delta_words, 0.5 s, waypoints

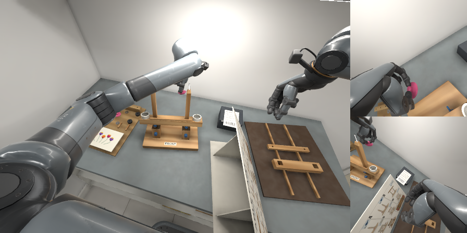R 320 348 318, -21 88 -42, 20 46 87, 25, tips 17 26 124, 25 67 125, 6 67 125, -13 40 67. L 25 463 564, -13 95 -29, -2 -29 -96, 2, tips 17 -32 108, 25 -57 109, 6 -44 69, -13 -41 60. Base. Head 17 49. Camera 684, 0 75 66, 100 0 0

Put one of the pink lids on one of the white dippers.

R right 0 tipaway 0 close 1t500500500i500499500m500500500r500500499 L right 74 down 23 near 70 tipaway 4 cw 9 tipleft 8 close 2t501498499i500502499m500500500r500500500 B500500500
